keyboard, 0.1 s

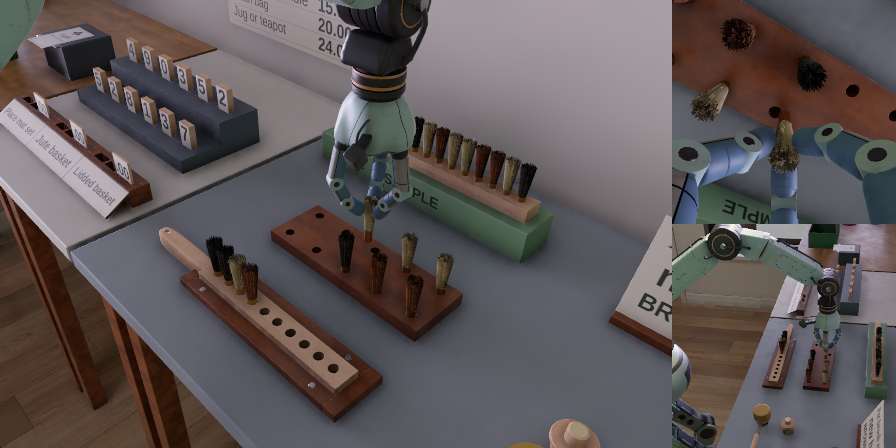R 48 412 595, 0 100 0, -69 0 73, 13, tips 0 -15 146, 13 7 146, -13 7 146. Base. Camera 507, 1 60 80, 100 -1 0

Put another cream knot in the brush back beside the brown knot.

> a17 r3 s7 x13
